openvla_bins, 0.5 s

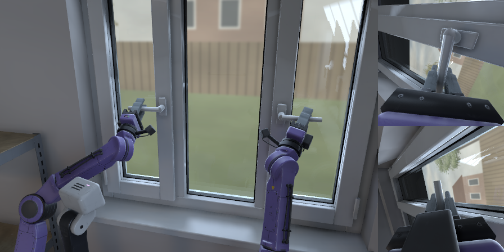R 375 -37 971, 51 -75 42, 16 56 81, 21. L -176 -79 1122, 23 -74 63, 14 67 73, 22. Camera 728, -1 -95 -32

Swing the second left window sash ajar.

128 138 99 132 98 126 0 113 136 103 125 157 126 0
